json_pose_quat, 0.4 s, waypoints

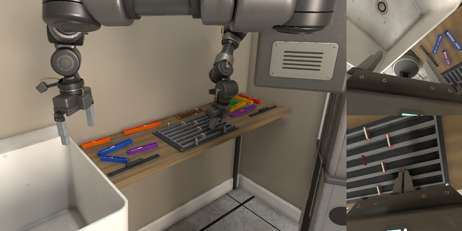R 325 -378 23, 29 -20 -93, -55 -83 0, 3. L 608 177 225, 0 0 -100, 0 -100 0, 110. Base. Camera 99 782 597, 31 -86 -41, -94 -33 -2
{"right": {"position": [0.325, -0.378, 0.023], "rotation": [0.054, 0.941, -0.285, 0.173], "gripper": 0.003}, "left": {"position": [0.608, 0.177, 0.225], "rotation": [0.000, -1.000, 0.000, 0.000], "gripper": 0.110}, "base": [0.000, 0.000, 0.000]}

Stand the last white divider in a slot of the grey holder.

{"right": {"position": [0.326, -0.378, 0.026], "gripper": 0.015}}
